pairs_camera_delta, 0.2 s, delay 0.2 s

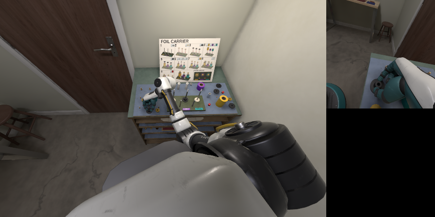R -94 5 742, -9 79 60, -97 -20 12, 8, tips 15 30 124, 15 62 126, 6 44 74, -10 40 66, -21 39 60. Base. Camera 672, 0 -52 -86

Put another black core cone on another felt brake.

position x=+0 y=+0 z=+0 grip=-8 thumb thumb_x=+0 thumb_y=+7 thumb_z=-1 index index_x=+1 index_y=-7 index_z=-2 middle middle_x=+0 middle_y=+0 middle_z=-5 ring ring_x=+0 ring_y=+0 ring_z=-5 little little_x=+1 little_y=+0 little_z=-4 | base forward=+0 left=+0 turn_left=+0.0
